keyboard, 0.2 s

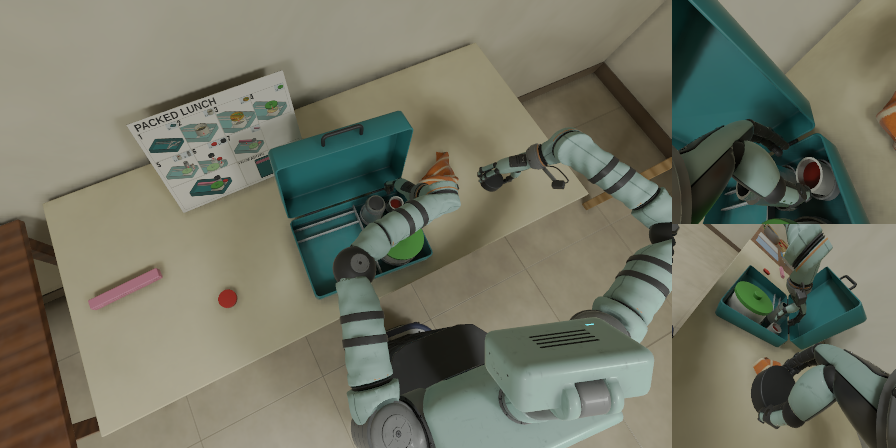R 489 881 435, 0 100 0, -100 0 10, 53, tips 13 9 105, 17 75 107, 4 74 106. L 230 947 405, -3 100 -2, 69 0 -72, 52, tips 13 -7 105, 18 -71 106, 4 -71 106. Base. Camera 1823, 5 95 32, 100 -5 0

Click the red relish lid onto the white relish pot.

R> x15 L> a2 r26 s1 z13 thumb 0 7 0 index 0 -7 0 middle 0 -7 0
